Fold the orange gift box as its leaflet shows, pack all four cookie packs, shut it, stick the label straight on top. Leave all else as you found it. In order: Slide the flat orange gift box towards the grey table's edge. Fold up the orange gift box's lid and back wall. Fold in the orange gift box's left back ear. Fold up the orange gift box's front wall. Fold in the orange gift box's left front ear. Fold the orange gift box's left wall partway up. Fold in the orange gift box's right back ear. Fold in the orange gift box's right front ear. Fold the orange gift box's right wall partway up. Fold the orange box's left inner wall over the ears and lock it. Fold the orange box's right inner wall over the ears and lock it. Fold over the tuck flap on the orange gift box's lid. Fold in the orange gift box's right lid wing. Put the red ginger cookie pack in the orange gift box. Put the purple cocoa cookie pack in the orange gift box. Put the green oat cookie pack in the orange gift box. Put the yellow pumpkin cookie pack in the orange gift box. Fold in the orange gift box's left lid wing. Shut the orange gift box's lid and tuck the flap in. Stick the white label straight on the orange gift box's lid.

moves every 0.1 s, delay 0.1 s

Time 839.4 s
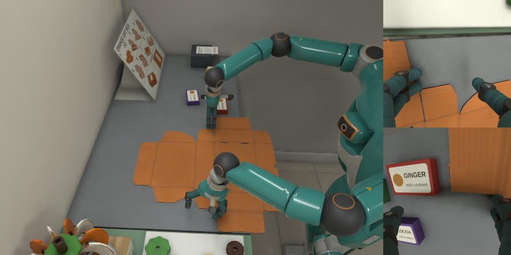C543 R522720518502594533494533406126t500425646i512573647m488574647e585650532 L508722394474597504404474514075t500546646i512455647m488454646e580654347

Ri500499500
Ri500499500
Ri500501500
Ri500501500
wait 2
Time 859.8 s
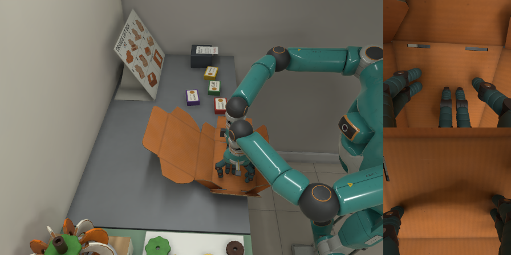C543 R537726458499600501492500400126t500425646i512574646m488574647e581656516 L537724429501600507401500511075t500546646i512454646m488454647e576665363

L499511500
L500511500
Li500502502
Rt500503501
R502512502t500504501i500495501m500498501
R502496509494501499500t500510500i500489500m500490500e505496519
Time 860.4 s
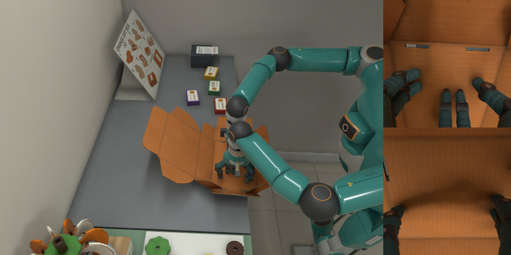C543 R537725458499600500493500400126t500425646i512574647m488574647e581656516 L537724429501600507401501511075t500547646i512454645m488454647e576666363

R503474519487502500500t500512500i500487500m500488500e511488542 L499512500i500502503
R501459531480499502500t500510499i500490499m500489499 L500513500
R500459540476494505500t500507499i500491499m500490499 Lt500501500
R498472548474488508500t500506500i500497500m500496500 Li500504503
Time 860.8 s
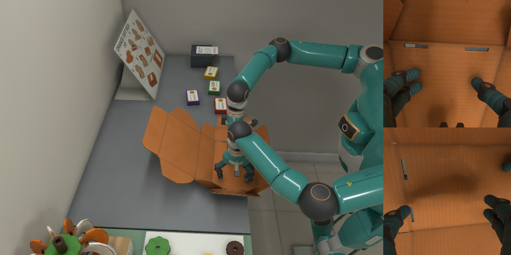C543 R538716465498599484492484402109t500436646i512562647m488562647e586653531 L536724429502600507401501511075t500546646i512453646m488454647e576666364

R496482555472484510500t500505500i500496500m500495500 Lt500501500
R492491555471481512500t500504502i500493501m500493501
R486497550471481515500t500495500i500500499m500499500 Lt500501500
R480506542472482518500t500501500i500499500m500498500e520533513 Li500504502
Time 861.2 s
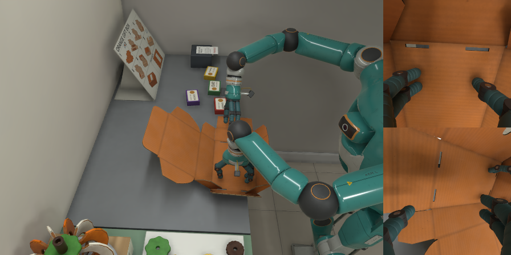C543 R537706486492584446518448417097t500443646i512556647m488556647e604658558 L536724429502600506401502511075t500546645i512454646m488454647e576665364

R476514535475484520500t500514500i500490500m500489500
R475518525479486519500t500502499i500499500m500499500
R478520510485490514500t500500499i500501500m500503500
R482516491491494509500t500494499
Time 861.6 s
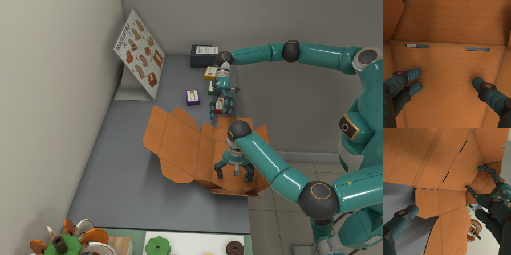C543 R528709501490555417552432449083t500449647i512550647m488549647e607673558 L537724429503600506401502511075t500547645i512454646m488454647e576665364

R489509474 Lt500501500i500504502
R499498467501499501500
R512487471505500499500 Li500505502
R519481475508500499500e510483520
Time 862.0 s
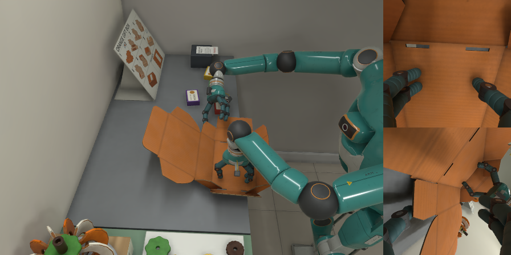C543 R524712493491547412560433457095t500443646i512555647m488555647e603679550 L536724429503600506401502511075t500547645i512454646m488454647e576665364

R518480472509500499500
R511485466509500499500
R501493461510500498500t500502500
R493502461509500498500
